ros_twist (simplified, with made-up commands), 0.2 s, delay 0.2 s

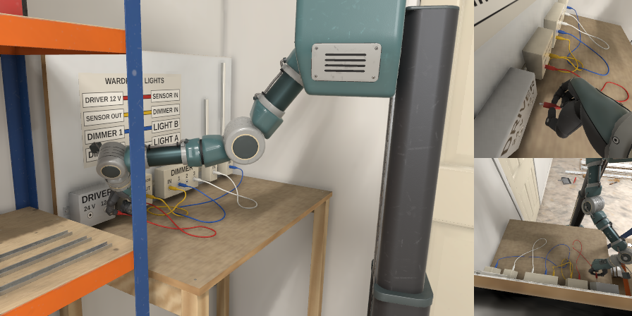R 626 -152 40, 45 -1 -89, -37 -91 -17, 1, tips 18 34 106, 19 56 107, 7 45 65, -10 42 57, -21 41 52. Base. Camera 12 766 442, 28 -94 -21, -96 -29 2

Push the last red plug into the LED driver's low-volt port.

twist: {linear: {x: 0.028, y: -0.008, z: -0.001}, angular: {x: 0.00, y: 0.00, z: 0.00}}
gripper: {position: 0.000}
thumb: {thumb_x: 0.000, thumb_y: 0.000, thumb_z: 0.000}
index: {index_x: 0.000, index_y: 0.000, index_z: 0.000}
middle: {middle_x: 0.000, middle_y: 0.000, middle_z: 0.000}
ring: {ring_x: 0.000, ring_y: 0.000, ring_z: 0.000}
little: {little_x: 0.000, little_y: 0.000, little_z: 0.000}
cmd_vel: {linear: {x: 0.000, y: 0.000}, angular: {z: 0.00}}
